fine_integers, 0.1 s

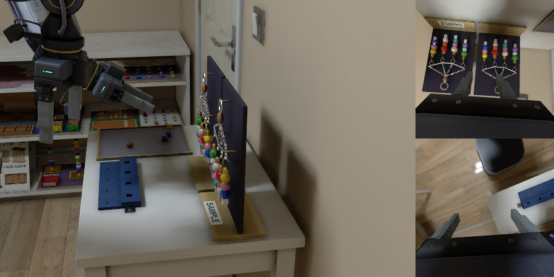R 377 -312 268, -11 2 -99, 30 95 -2, 110. L 536 -71 216, 86 0 -50, 0 100 1, 50. Base. Camera 486 -1196 594, 15 91 -38, 99 -16 0
37669,-31199,26788,-4660,-29898,13,11000,53649,-7120,21610,17,20985,78,5016,0,0,0

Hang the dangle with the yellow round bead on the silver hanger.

done
